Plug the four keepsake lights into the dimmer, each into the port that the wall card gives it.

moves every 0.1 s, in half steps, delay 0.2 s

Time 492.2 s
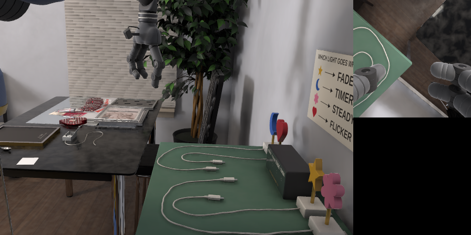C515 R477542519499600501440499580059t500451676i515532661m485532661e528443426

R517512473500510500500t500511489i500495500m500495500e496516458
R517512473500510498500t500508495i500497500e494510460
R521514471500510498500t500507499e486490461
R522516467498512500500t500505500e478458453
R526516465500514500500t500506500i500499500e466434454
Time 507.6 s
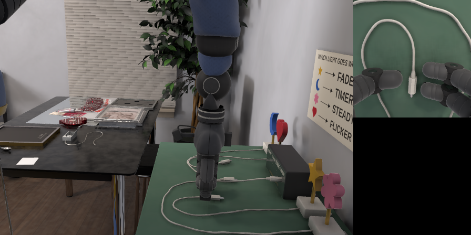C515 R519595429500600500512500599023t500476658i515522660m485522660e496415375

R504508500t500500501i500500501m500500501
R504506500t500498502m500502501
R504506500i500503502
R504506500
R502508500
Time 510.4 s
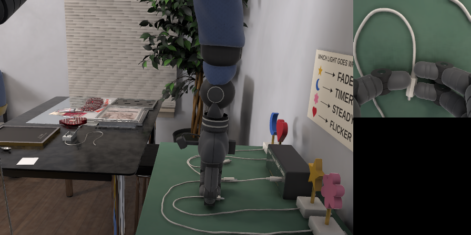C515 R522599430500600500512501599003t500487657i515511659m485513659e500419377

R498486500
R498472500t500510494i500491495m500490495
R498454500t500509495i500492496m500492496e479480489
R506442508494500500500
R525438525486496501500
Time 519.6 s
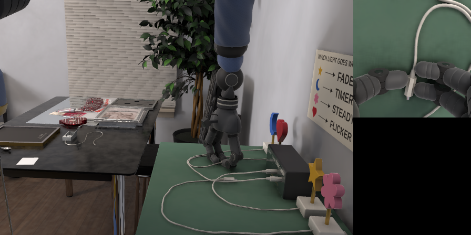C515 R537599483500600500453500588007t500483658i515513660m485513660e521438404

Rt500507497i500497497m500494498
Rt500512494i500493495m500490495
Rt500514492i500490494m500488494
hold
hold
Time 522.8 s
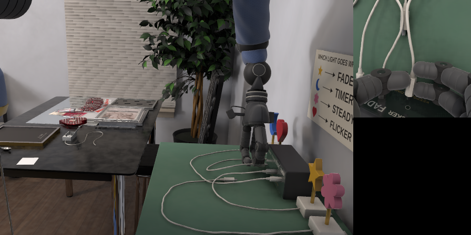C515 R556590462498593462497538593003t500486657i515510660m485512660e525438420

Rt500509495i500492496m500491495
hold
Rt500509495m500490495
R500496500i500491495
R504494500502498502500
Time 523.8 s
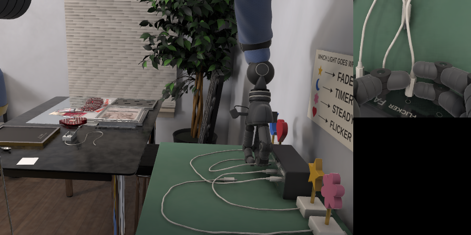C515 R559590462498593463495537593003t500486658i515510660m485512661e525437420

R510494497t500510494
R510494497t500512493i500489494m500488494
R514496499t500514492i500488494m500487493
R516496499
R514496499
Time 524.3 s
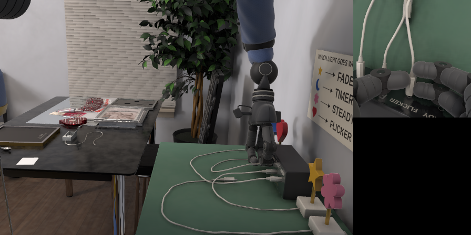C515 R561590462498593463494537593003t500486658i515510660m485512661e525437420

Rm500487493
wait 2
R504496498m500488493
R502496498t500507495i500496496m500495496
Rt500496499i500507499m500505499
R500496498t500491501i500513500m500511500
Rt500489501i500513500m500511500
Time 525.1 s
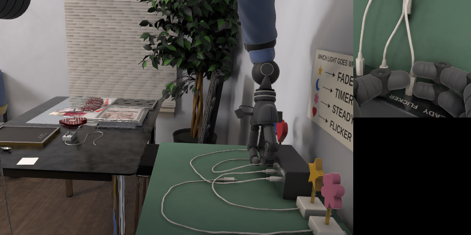C515 R562590462498593463495537593002t500486659i515510660m485512660e525438421

Ri500509501
Rt500497500i500503500m500503500
hold
hold
hold
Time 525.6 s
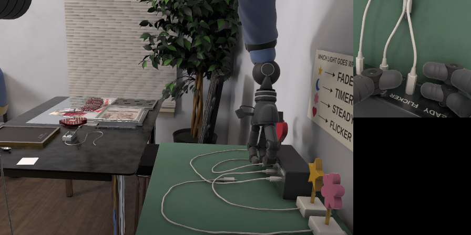C515 R562590462498593463495537593025t500475659i515523660m485523660e525438420

R494484502
R488470507
R470462506
R448464501e488468497
R425474490508498502500e474436495
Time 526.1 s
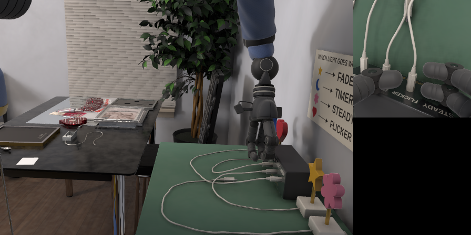C515 R561586463499593463495536593025t500476659i515523660m485523660e524435420

R411486479516496501500e461422474
R402492471522494501500e457438448
R402498469524494503500e456450434
R402502469524494503500
R404508473524496503500
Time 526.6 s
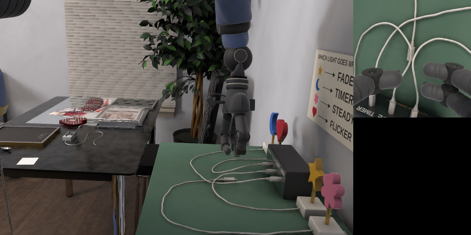C515 R538582459500597475491525596025t500476659i515523660m485523660e515418414

R411522475524496503500
R421536476524494503500
R439540481520496501500
R457536486514498501500
R472526491
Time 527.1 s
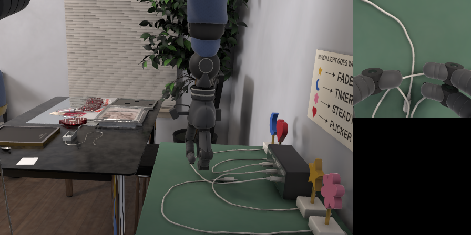C515 R515589453500600495485504599025t500476659i515523660m485523660e506411398

R482514497502498500500
R490504499
hold
hold
R498498500
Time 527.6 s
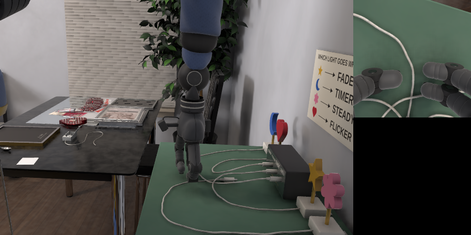C515 R510594451500600500484500599025t500476659i515523660m485523660e506414395

hold
hold
R498498500
hold
R498498500
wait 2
R498500500t500503500m500499500
R500504500t500505498i500498499m500498499
R502506500t500502500i500499500m500499500
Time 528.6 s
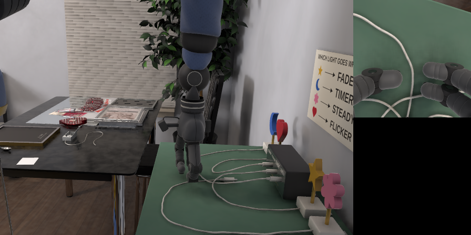C515 R510594451500600500484500599025t500476659i515523660m485523660e506414395

R504506500t500502499i500498499m500498499
R506506502t500503499i500498499m500498499
R506506502t500499501i500499501m500499501
R506506502t500498501i500500501m500500501
R504506500
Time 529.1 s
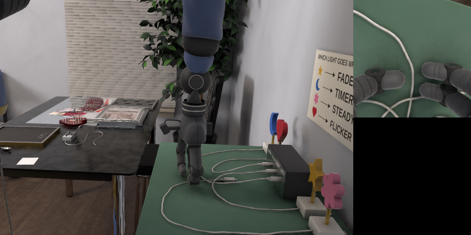C515 R511597452500600500484500599019t500480658i515521659m485521659e508416396

R500506500
R500506500
hold
hold
Rt500505500i500495500m500495500
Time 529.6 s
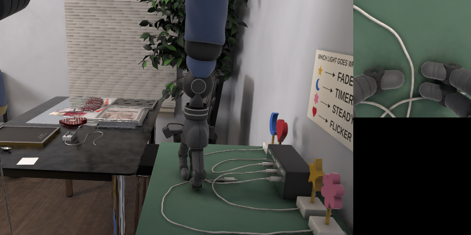C515 R513599452500600500484500599020t500478659i515521660m485521660e509418397

R498500500
Ri500495500
Rt500503500i500495500m500495500
Rt500503500i500495500
Ri500495500m500496500
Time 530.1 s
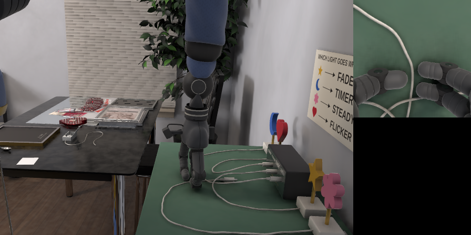C515 R513599452500600500484500599011t500483658i515516660m485516660e510418397

Rt500503500i500495500m500496500
Rt500503500i500495500m500496500
Rt500504500i500495500m500496500
Rm500496501
Rt500504501i500496501m500496501
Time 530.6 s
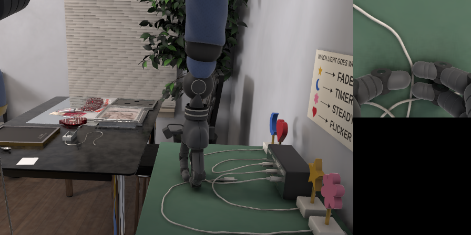C515 R513599452500600500484500599000t500487658i515509660m485510659e510418397

Rt500504501i500496501m500496501
Rt500504500i500496500m500495500
Rt500505500
Rt500502499m500498499
R498498500t500504498i500496498m500497498
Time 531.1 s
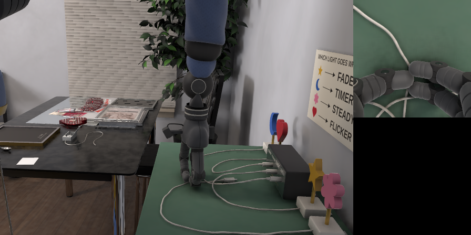C515 R513599452500600500484500599000t500490659i515505661m485506661e509418397

R498498500t500505496i500494497m500496497
hold
hold
hold
hold
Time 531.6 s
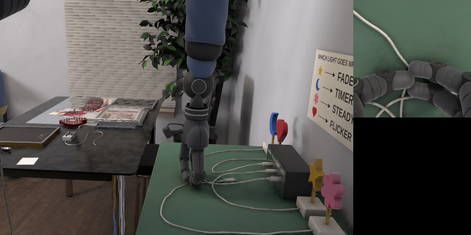C515 R513599452500600500484500599000t500491659i515504661m485505660e509418396

hold
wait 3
R492498496
R486498493
R479498487500494500500
R473498481500488500500
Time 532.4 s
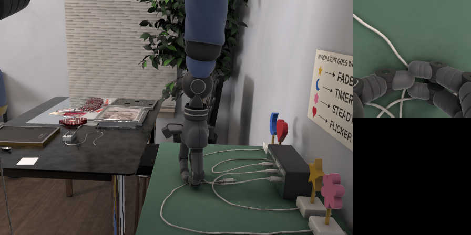C515 R512599452500600500484500599000t500491659i515504661m485505660e509418396

R471498479502484500500
R471498479502484500500
R473498477500484500500
R477498475500484500500
R477498475500484500500
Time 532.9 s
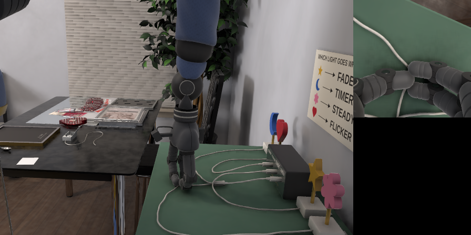C515 R505599447500600500472500596000t500491659i515504661m485505660e508416396

R477498475500484500500
R483498479500486500500
R487498485500490500500
R492498492
hold
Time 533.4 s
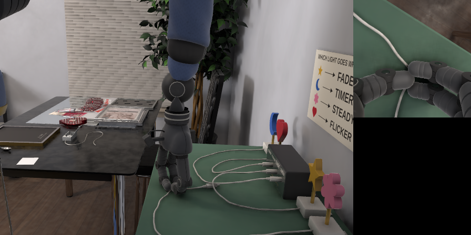C515 R500599440500600500458500591000t500491659i515504661m485505660e506413395

hold
hold
R490498497
R482498495
R478498491
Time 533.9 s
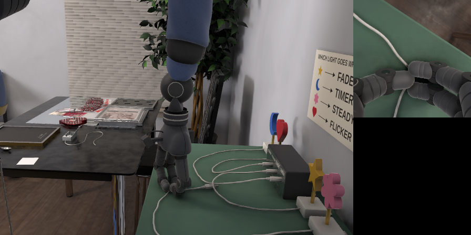C515 R499599440500600500457500590000t500491659i515504661m485505660e505413394

R475498489
R471498489500502498500
R472498491
R478498493
R484498495
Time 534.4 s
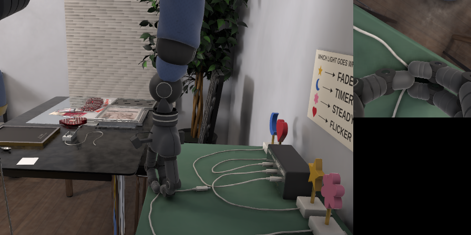C515 R493599437501600500458500591000t500491659i515504661m485505660e505412394

R490498497t500500498i500501498m500502499
Rt500491499i500511499m500511500
Rt500486500i500517500m500517501
Rt500486501i500517501m500516501
hold
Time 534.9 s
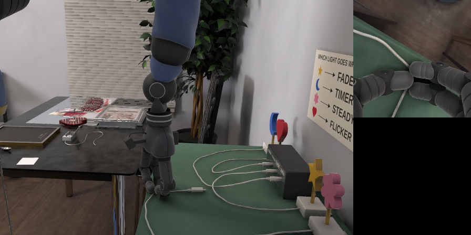C515 R490599436501600500458500591000t500487658i515509659m485510659e505412394

Rm500504500
hold
hold
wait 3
R498486500
R502476500
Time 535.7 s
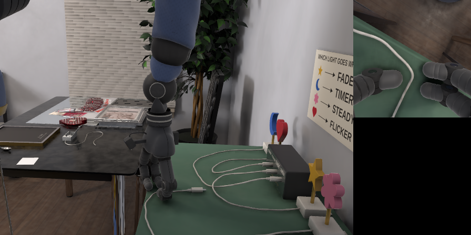C515 R490599436501600500458500591024t500476659i515523660m485522660e505412394

R516474501500502500500
R528476503500504500500
R538482504500512500500
R542492504500522502500
R544496504500526502500
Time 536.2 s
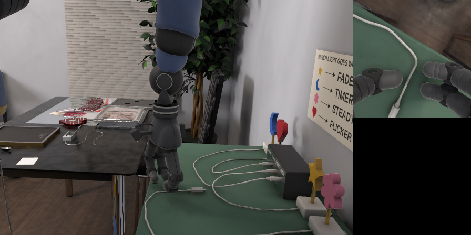C515 R495594437501600500461500592024t500476659i515523660m485522660e501407393

R542498504500528500500
R540500504500528500500
R538500504500526500500
R528502503500518498500
R514504501500510498500
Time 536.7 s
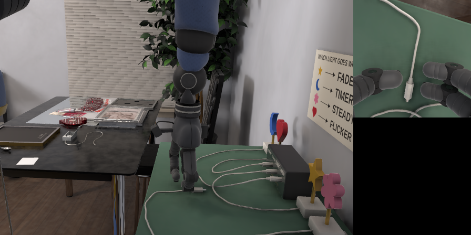C515 R508594438499600500486500599024t500476659i515523660m485522660e501407393

R504502500500506500500
R500498500
hold
hold
Rt500502500i500498500m500499500
R496502498500498498500
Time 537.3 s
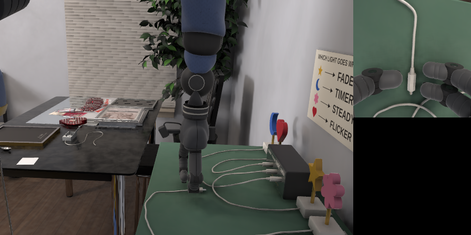C515 R511594438499600500493500600024t500476659i515523660m485522660e502408393

R494506498500496498500
R496506498m500499500
R500506500
R504506500
R504506500
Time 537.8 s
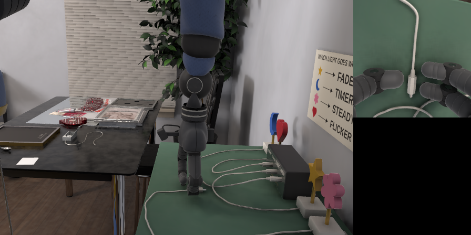C515 R511596438500600500492500600021t500478659i515521660m485521660e503409393

R504508500
R502508500
R500506500
R500502500
hold
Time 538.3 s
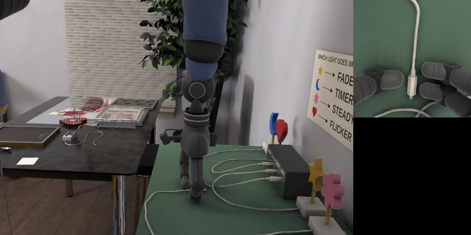C515 R512599438500600500492500600021t500478659i515521660m485521660e504412394

Rt500502500i500497500m500498500
Rt500504500i500495500m500495500
Rt500504500i500495500
Rt500504500i500495500m500495500
Rt500503500i500495500m500495500
Rt500503500i500495500m500495500
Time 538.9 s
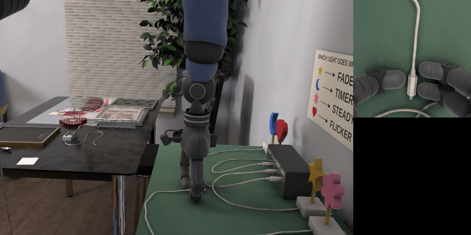C515 R512599438500600500492500600014t500481659i515517660m485517660e505412394

Rt500504500i500495500m500495500
Rt500499500i500495500m500501500
Rt500503498i500496498m500496498
R498500500t500509494i500492495m500492495
Rt500515491i500489493m500487493
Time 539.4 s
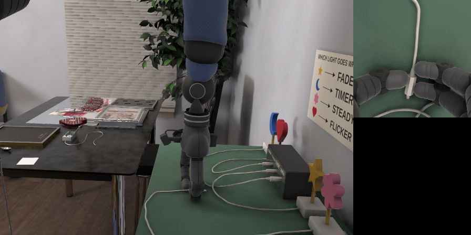C515 R512599438500600500492500600006t500484659i515512661m485513661e505412394

hold
hold
hold
R498486500i500489494m500488494
R498472500t500513493
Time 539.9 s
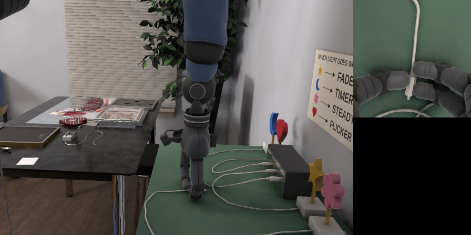C515 R512599438500600500492500600003t500486657i515510660m485512660e505412394

R498454502
R504442508498500500500
R525438527490500501500
R545446548484502501500
R562468567480504501500
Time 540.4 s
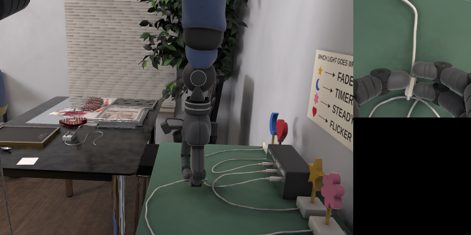C515 R513590439501600500491500600002t500486658i515510660m485512660e500405393

R570492574478504501500
R574502576478502501500
R572502576478502501500
R566500571480504499500
R561502565482504497500e557586557
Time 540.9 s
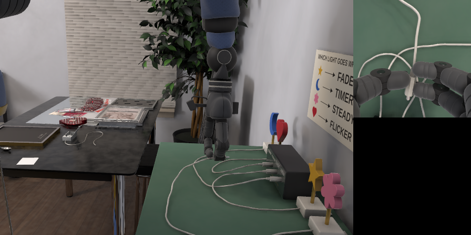C515 R530583456499598482494518598002t500486658i515509659m485512660e509410409

R557508555484502499500t500511494i500491495m500489495e555596547
R554516541484502499500t500508496i500493497m500491496e549594548
R550522531486502499500e542594538
R543526516492500498500e530570530
R536526500e517542521
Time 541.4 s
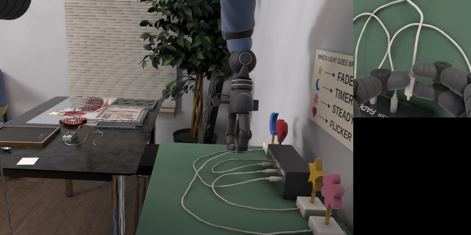C515 R548585472498594466497534594003t500486658i515509660m485512661e523431424

R524514495t500510495i500492496
R512504497m500490495
Rt500511494
Rt500510494
hold
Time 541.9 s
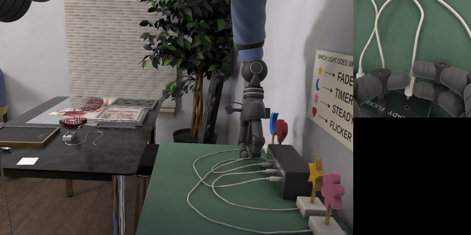C515 R557590474498593462497538593003t500486658i515509660m485512661e527440429

hold
R498496498
hold
R498494498
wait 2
R498496498
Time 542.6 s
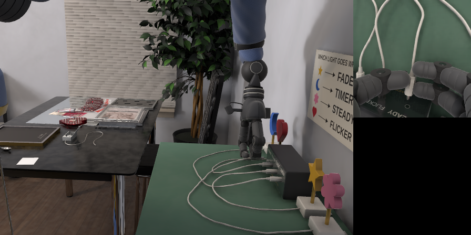C515 R557590474498593462497538593002t500486658i515509660m485512661e527440429

R502496498500500504500e502504508
R506494498503500510500e501496520
R508494498503500514500e501496526
R510494497e501498520
R510494499
R508494498
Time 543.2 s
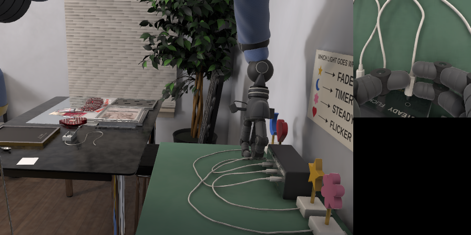C515 R558590474492593463494537593002t500486658i515509660m485512661e527437432

R510496495
R510496497
R510494497500500500500t500511494i500491495m500489494
R512496497t500513492i500489494m500487493
R514496497t500514491i500488493m500486492
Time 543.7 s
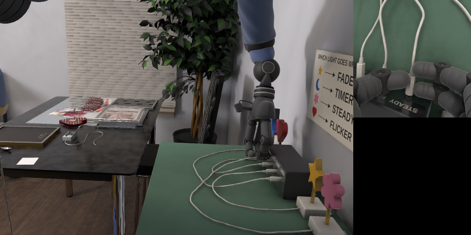C515 R561590474491593463494536593003t500486658i515509660m485512661e527437433

R516496499
hold
Rt500515491
hold
hold
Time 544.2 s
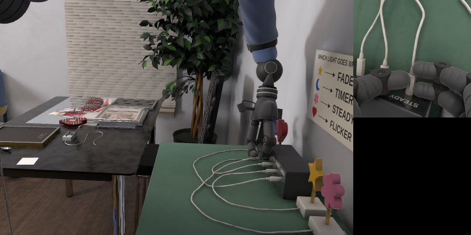C515 R563590474491593463494536593002t500486659i515509660m485512661e527438434

R504496498t500514491i500488493
R502496498t500507495i500496496m500494495
R500496498t500496500i500507499m500504498
Rt500490502i500513500m500510499
R500494498t500488502i500513500m500510499
Rt500491500m500510500
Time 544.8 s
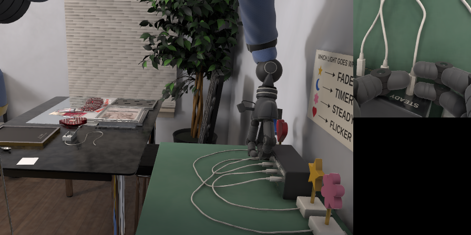C515 R563590474491593463494536593006t500485658i515512660m485514660e527438434

Rt500497499i500503500m500508501
R496496500
hold
Rt500501500m500498500
Rm500497500
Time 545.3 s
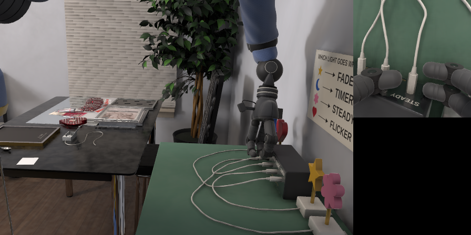C515 R563589474491593463494536593027t500475659i515523660m485526660e527438434

R496498500
Rm500498500
R496496498
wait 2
R496484502
R492470506
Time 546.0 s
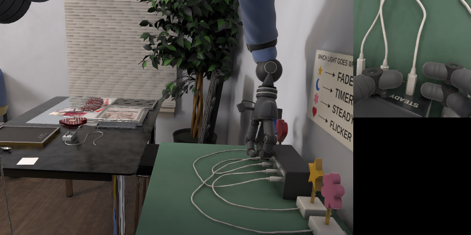C515 R563590474491593463494536593024t500476659i515523660m485523660e527438434

R480454501504502500500e486460501
R466446492508502498500t500496500i500504500m500504500e475438483
R457450480514502495500t500487501i500513501m500513501e464426466
R452460468518504495500e456416462
R450464463520506495500i500509501m500509501e448410465
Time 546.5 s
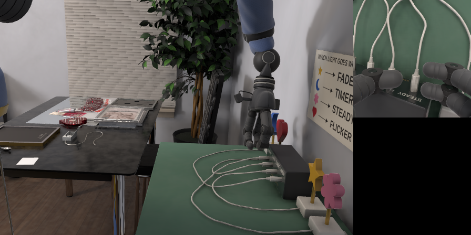C515 R559581474492594466495534594025t500475659i515523660m485523660e523427431

R444464455526506495500e434398463
R435464449530508494500e422396460
R437464453528508495500e431422446
R448468461522506495500e446458431
R464478470516504497500e466486430
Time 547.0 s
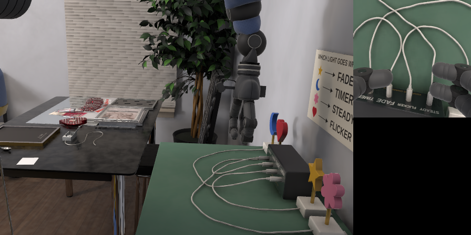C515 R544572464497599487501513599050t500463660i515535661m485535661e505399421

R477488481512502497500e483504441
R487494491e494508464
hold
hold
hold
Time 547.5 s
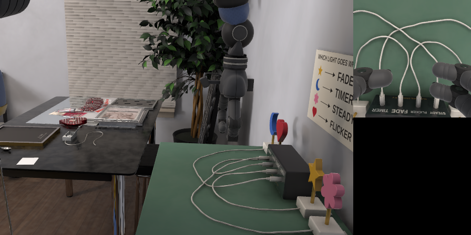C515 R536568458501600500505500600050t500463660i515535661m485535661e494392405

hold
hold
hold
R500496498
hold
hold
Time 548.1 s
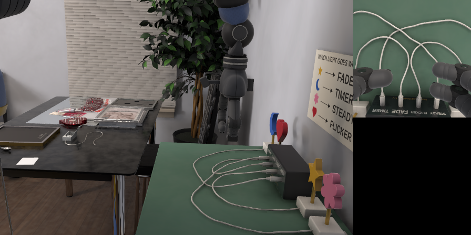C515 R536568458500600500505500600050t500463660i515535661m485535661e494392405

hold
hold
hold
hold
hold
